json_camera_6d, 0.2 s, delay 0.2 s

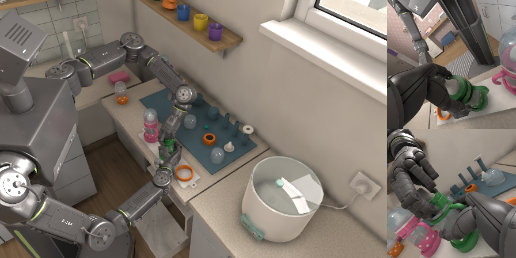R -111 72 1254, -44 -56 70, 90 -28 34, 51, tips 13 8 105, 18 71 106, 3 72 105, -11 72 102, -23 68 91. L -106 36 1218, -5 69 72, 61 -55 57, 57, tips 13 -4 105, 20 -74 106, 5 -72 105, -9 -36 47, -18 -35 43. Base. Camera 1028, 5 -69 -72
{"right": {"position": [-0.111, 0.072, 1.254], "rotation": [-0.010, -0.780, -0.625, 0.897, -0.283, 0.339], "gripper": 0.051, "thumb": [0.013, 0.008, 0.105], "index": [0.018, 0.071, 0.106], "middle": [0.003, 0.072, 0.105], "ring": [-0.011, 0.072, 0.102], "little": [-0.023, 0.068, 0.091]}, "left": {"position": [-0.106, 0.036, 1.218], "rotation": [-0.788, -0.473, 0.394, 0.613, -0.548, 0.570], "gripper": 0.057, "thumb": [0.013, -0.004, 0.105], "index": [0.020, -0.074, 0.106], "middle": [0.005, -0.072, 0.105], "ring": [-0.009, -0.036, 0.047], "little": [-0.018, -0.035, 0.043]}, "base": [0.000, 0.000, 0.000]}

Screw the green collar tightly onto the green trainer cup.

{"right": {"position": [-0.111, 0.071, 1.254], "rotation": [-0.010, -0.781, -0.624, 0.897, -0.282, 0.339], "gripper": 0.037, "thumb": [0.013, 0.033, 0.101], "index": [0.017, 0.058, 0.105], "middle": [0.003, 0.064, 0.104], "ring": [-0.010, 0.069, 0.102], "little": [-0.023, 0.068, 0.091]}, "left": {"position": [-0.108, 0.035, 1.219], "rotation": [-0.963, 0.154, -0.222, -0.265, -0.704, 0.659], "gripper": 0.069, "thumb": [0.013, 0.002, 0.105], "index": [0.020, -0.079, 0.105], "middle": [0.005, -0.078, 0.105], "ring": [-0.009, -0.034, 0.052], "little": [-0.018, -0.033, 0.046]}, "base": [0.000, 0.000, 0.000]}
